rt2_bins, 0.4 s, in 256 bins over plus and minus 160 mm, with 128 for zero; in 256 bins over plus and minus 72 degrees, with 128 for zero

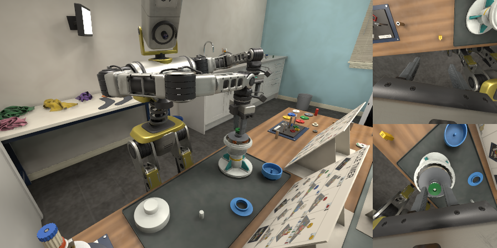R 357 157 213, 0 0 -100, 92 -38 0, 37. L 251 403 276, 1 0 -100, -32 -95 -1, 70. Base. Camera 728 -448 578, -69 58 -44, 66 75 -3

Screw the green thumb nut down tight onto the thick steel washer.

0 128 128 128 128 128 121 255 128 128 128 128 128 128 94 128 128 128
